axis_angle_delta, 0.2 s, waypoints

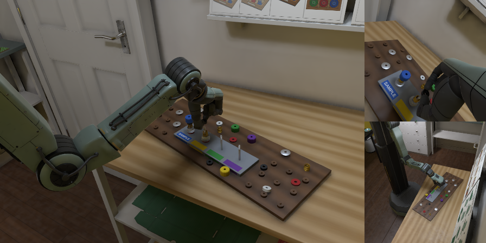R 624 29 893, 0 0 -100, 90 43 0, 5, tips 22 39 128, 24 72 130, 8 53 78, -13 51 69. Base. Camera 142 -632 1473, 43 70 -57, 80 -58 -12

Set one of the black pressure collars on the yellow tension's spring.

position: 0.0 0.0 -1.0; gripper: 0.1; thumb: 0.1 0.3 -0.1; index: 0.0 -0.3 -0.1; middle: 0.0 0.0 0.0; ring: 0.0 0.0 0.0
